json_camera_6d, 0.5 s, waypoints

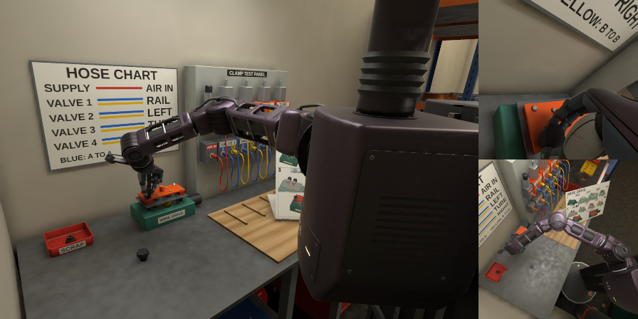R -297 103 880, -6 95 30, 14 -29 95, 24, tips 12 20 104, 20 56 106, 5 56 105, -8 34 47, -18 35 43. Base. Camera 497, 4 -95 -30
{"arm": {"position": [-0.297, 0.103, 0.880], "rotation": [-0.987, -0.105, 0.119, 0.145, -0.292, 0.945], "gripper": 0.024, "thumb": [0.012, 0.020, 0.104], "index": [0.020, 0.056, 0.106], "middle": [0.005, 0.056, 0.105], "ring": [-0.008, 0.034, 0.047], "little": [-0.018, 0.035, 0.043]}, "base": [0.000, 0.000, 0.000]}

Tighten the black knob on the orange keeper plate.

{"arm": {"position": [-0.299, 0.100, 0.879], "rotation": [-0.872, -0.204, 0.444, 0.486, -0.257, 0.836], "gripper": 0.009, "thumb": [0.014, 0.033, 0.101], "index": [0.018, 0.047, 0.104], "middle": [0.005, 0.049, 0.103], "ring": [-0.009, 0.035, 0.047], "little": [-0.018, 0.035, 0.043]}, "base": [0.000, 0.000, 0.000]}
